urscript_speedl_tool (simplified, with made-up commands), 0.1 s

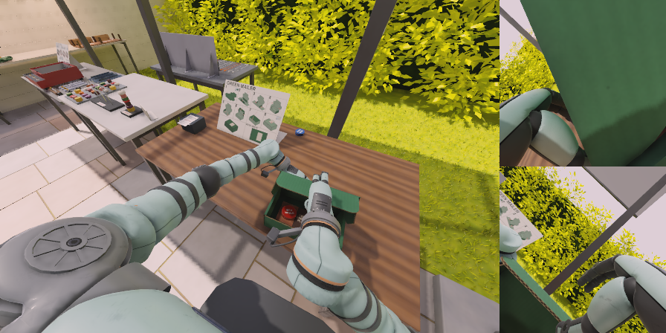R 149 351 242, 25 76 60, 29 -65 70, 51, tips 12 8 105, 18 71 106, 4 71 105. L 182 560 401, 25 95 -19, -85 31 43, 50, tips 13 -8 104, 18 -71 105, 3 -70 105. Base. Head 26 42. Camera 620, -2 72 69, 100 3 0

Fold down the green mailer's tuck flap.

right: speedl(in_tool([-0.004, 0.065, 0.040, 0.37, 0.03, 0.02]), a=5)
right: rq_move(46)
right: set_thumb([0.000, -0.014, 0.001])
right: set_index([0.000, 0.013, 0.000])
right: set_middle([0.000, 0.013, 0.000])
left: speedl(in_tool([0.000, 0.000, 0.000, 0.00, 0.00, 0.00]), a=5)
left: rq_move(97)
left: set_thumb([0.000, 0.000, 0.000])
left: set_index([0.000, 0.000, 0.000])
left: set_middle([0.000, 0.000, 0.000])
set_base([0.000, 0.000, 0.00])
set_head([0.00, 0.00])
